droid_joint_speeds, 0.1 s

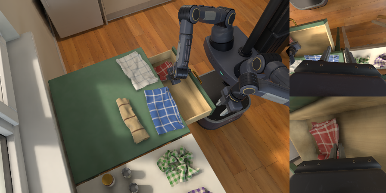R joints -17 67 11 85 -59 72 66, 480 -87 699, -1 -50 -87, 1 87 -50, 5. L joints 71 50 107 102 112 -96 -161, 431 323 945, 19 -5 -98, 27 96 1, 46. Torso joints 404. Base. Camera 920 570 1867, -17 -45 -88, -91 41 -3

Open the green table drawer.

[0.00, -0.01, 0.00, 0.01, 0.00, 0.00, 0.00, 0.84, 0.00, 0.00, 0.00, 0.00, 0.00, 0.00, 0.00, 0.58, 0.000, 0.000, 0.000, 0.00]
